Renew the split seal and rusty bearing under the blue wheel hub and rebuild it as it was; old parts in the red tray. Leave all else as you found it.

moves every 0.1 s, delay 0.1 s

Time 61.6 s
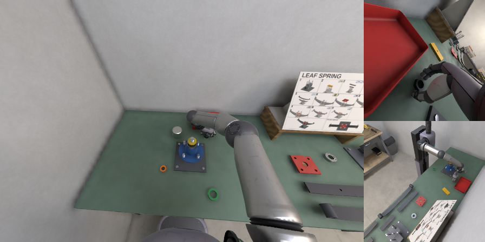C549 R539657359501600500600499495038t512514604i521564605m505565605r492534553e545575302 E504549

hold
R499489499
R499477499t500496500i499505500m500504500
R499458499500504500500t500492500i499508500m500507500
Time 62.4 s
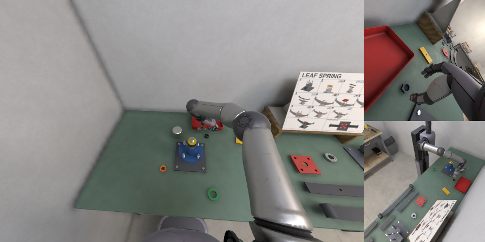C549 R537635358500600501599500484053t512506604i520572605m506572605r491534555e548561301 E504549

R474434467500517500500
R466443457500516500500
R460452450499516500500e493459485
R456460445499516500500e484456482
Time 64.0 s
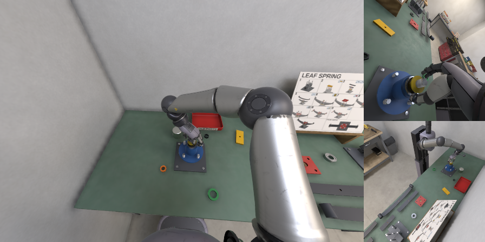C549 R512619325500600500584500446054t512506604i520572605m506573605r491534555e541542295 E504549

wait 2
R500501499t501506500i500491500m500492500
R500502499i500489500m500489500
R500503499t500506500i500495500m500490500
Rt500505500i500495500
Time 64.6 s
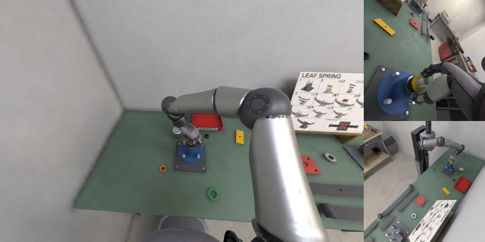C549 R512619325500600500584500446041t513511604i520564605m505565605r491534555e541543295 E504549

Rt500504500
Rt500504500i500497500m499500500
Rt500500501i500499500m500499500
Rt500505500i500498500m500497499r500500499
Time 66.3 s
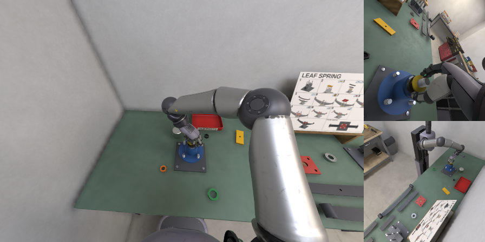C549 R512620325500600500584500446045t512510604i520568605m505568605r491534554e541543295 E504549

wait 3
R499498500t500506500i500495500m500495500
hold
Ri500495500m500495500
Rt500501500i500499500m500499500
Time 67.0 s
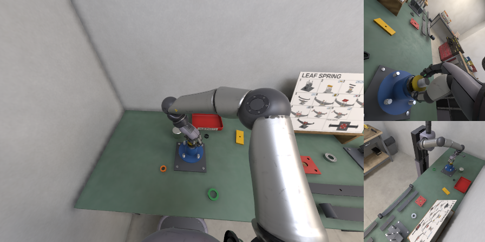C549 R512619325500600500584500446039t512514604i520565605m505565605r491534555e541543295 E504549

Rt501506499i499497499m500497499r500500499
Rt501509499i499496500m500496499r500500497
Rt501507499m500497499
Rt501508499i500496500m500496499
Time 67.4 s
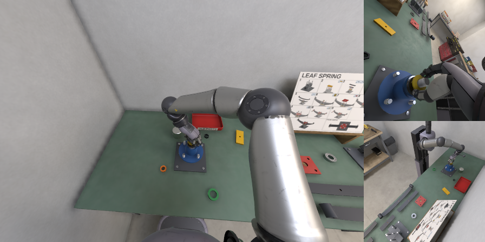C549 R512619325500600500584500446034t513517604i520563605m505563605r491534553e541543295 E504549

Rt500509499i500495499m500495499r500500498
Rt500510498r500500498
Rt501512498i499493499m500493499r500500498
Rt501513498i499493499r500501498
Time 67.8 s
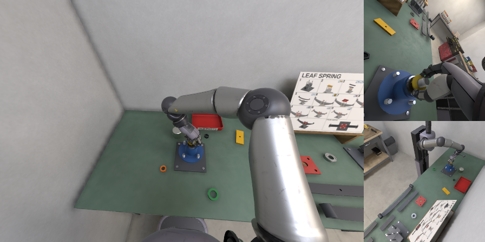C549 R512619325500600500584500446033t512517604i520562605m505563605r491534551e541543295 E504549

R500494499i499492499r500501498
R499485499
R499476499t501510498i499494499m500495499r500501498
R499471499t501508499i499496499m500496499
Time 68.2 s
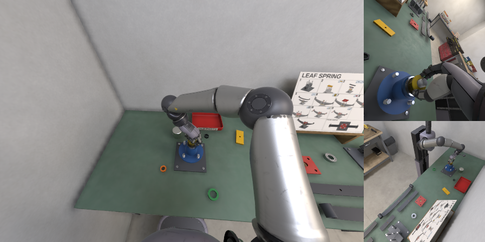C549 R512616325500600500584500446033t512517605i520562606m505562605r491535549e542541294 E504549

R500474499t501506499i500497499m500497499
Rt501505499m500498499r500500501
Rt501505499
R499498499t501507499m500497499r500499502
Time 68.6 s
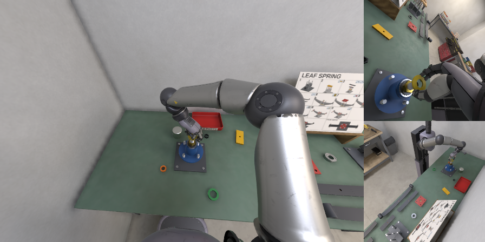C549 R512609325500600500584500446034t512516605i521562605m505562605r491536548e542538293 E504549

Rt501511498i499495499m500495499r500500501
R499499499t501516497i499492499m500493499r500500499
Rt502517496m500492498
Rr500501498
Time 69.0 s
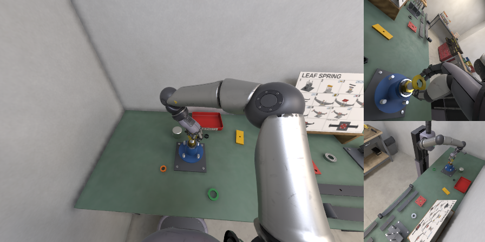C549 R512609325500600500584500446032t512517604i521562605m505562605r491535548e542538292 E504549

Rt501514497m500494498
Rt501511498i499494499m500495499
Rt501508499i499495499m500496499
Rt501507499m500497499
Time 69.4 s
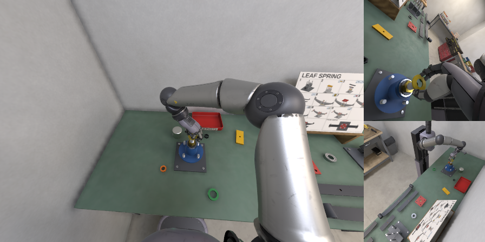C549 R512609325500600500584500446032t512517604i521562605m505562605r491536547e542538292 E504549

R500499500t501506499i499496499r500499501
R505498506500497500500t500506499m500498499
R513498515500494500500m500497499r500499502
R526506532500490500500t501510498i499495499m500496499r500500501
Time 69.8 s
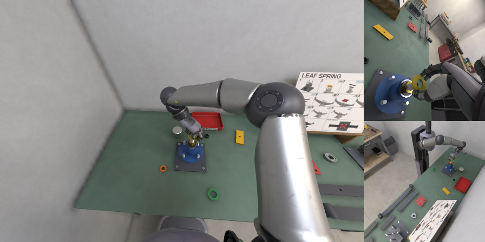C549 R513609326500600500585500448033t512516605i520562605m505562605r491535548e543538293 E504549

R538517546500487500500t501513498i499493499m500494499
R546527556500484500500t501514497r500501499
R548535559500482500500r500501498
R545545554500481500500t501513498
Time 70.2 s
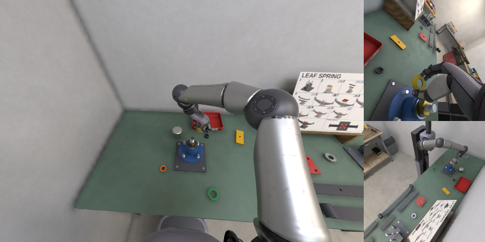C549 R525615341500600500592500461032t512517604i520562605m505562605r491536548e545543295 E504549

R538556546501480500500t501511498i499494499m500495498
R528567534501480500500t501509498
R518573522501481499500t501508499i499495500m500496499
R509566511501484499500t501507499m500497500
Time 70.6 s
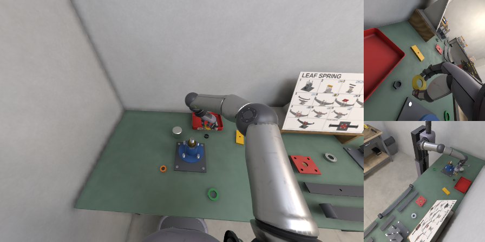C549 R538637357500600499599500485033t512517604i520562605m505562605r491536547e546561301 E504549

R503551504501488500500t501510498i499495499m500497499
R500530500t501509499
Rt500507499i500496499m500497499r500499501
hold
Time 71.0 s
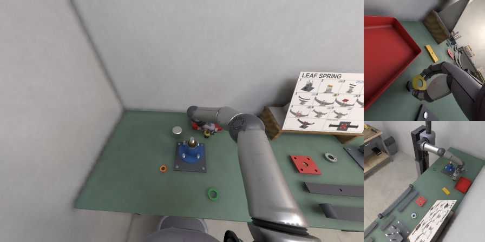C549 R539650358500600500600500495033t512516605i520562605m505562605r491536547e545568302 E504549

Rt501510498i500495499m500496499
Ri499495499
Rr500501499
hold
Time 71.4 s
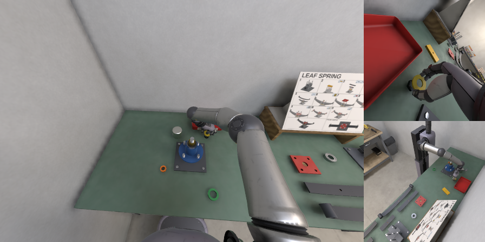C549 R539651358500600500600500495033t512517604i520562605m505562605r491536548e545568302 E504549

Rt501511498i499494499m500495499
Ri499493499
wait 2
R500506499i499494499
R500513499
